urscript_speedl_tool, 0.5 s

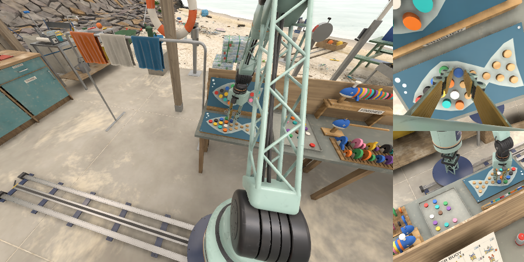R 284 718 809, 0 100 0, 72 0 -69, 35. Base. Camera 772, 0 73 68, 100 0 0

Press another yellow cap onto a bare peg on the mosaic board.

speedl(in_tool([0.083, 0.131, -0.063, 0.00, 0.00, 0.00]), a=5)
rq_move(188)
set_base([0.000, 0.000, 0.000])
